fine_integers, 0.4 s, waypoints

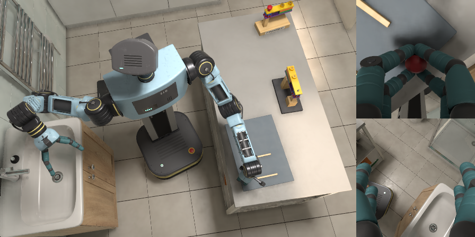R 221 -408 1331, 66 16 -73, 34 -93 10, 112, tips 19 -66 131, 19 66 131, -19 66 131, -19 -66 131. L 532 251 816, 0 0 -100, 39 -92 0, 0, tips 20 5 130, 19 -8 130, -19 -8 130, -19 9 130. Base. Camera 668 -76 2379, -35 10 -93, 44 90 -7
22094,-40786,133094,-28390,-5587,-11354,11170,1857,-6585,13116,1857,6569,13122,-1857,6568,13122,-1857,-6569,13122,53185,25139,81574,30763,6312,33,0,1977,500,12990,1857,-818,12996,-1857,-779,13031,-1857,894,12998,0,0,0

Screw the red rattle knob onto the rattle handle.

22070,-40796,133096,-28390,-5594,-11373,11170,1857,-6583,13116,1857,6567,13123,-1857,6567,13123,-1857,-6567,13123,52934,25412,83593,30762,6311,39,0,1877,-100,12690,1857,207,12589,-1857,321,12531,-1857,-103,12600,-1,0,2
